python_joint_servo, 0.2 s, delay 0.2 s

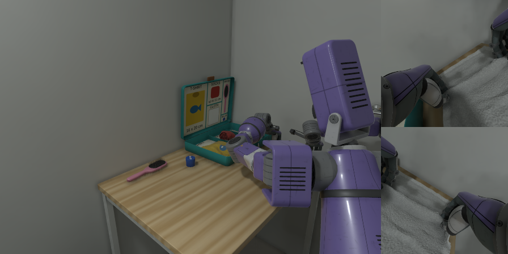R joints 136 28 -102 106 58 -98 121, 582 -101 20, 10 1 -100, 74 -67 6, 3, tips 13 42 122, 21 61 126, 4 59 124, -13 55 121. L joints 112 20 -61 62 75 -63 -7, 705 35 19, 0 -10 -99, -74 67 -7, 2, tips 16 -41 122, 21 -59 125, 4 -57 125, -12 -53 121. Torso joints 246. Base. Camera -564 406 581, 94 8 -33, 7 -100 -2
right.servo_j([2.370, 0.493, -1.776, 1.858, 1.013, -1.710, 2.112])
right.gripper.move(0.003)
right.move_thumb(0.013, 0.042, 0.122)
right.move_index(0.021, 0.061, 0.126)
right.move_middle(0.004, 0.059, 0.124)
right.move_ring(-0.013, 0.055, 0.121)
left.servo_j([1.955, 0.356, -1.057, 1.091, 1.303, -1.106, -0.119])
left.gripper.move(0.002)
left.move_thumb(0.016, -0.041, 0.122)
left.move_index(0.021, -0.059, 0.125)
left.move_middle(0.004, -0.057, 0.125)
left.move_ring(-0.012, -0.053, 0.121)
torso.move(0.246)
base.move(0.000, 0.000, 0.000)

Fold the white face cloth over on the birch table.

right.servo_j([2.395, 0.506, -1.748, 1.870, 1.032, -1.728, 2.098])
right.gripper.move(0.000)
right.move_thumb(0.017, 0.054, 0.118)
right.move_index(0.020, 0.049, 0.122)
right.move_middle(0.004, 0.055, 0.123)
left.servo_j([1.987, 0.350, -1.041, 1.076, 1.318, -1.144, -0.119])
left.gripper.move(0.000)
left.move_thumb(0.016, -0.053, 0.118)
left.move_index(0.020, -0.048, 0.121)
left.move_middle(0.004, -0.053, 0.123)
left.move_ring(-0.012, -0.054, 0.121)
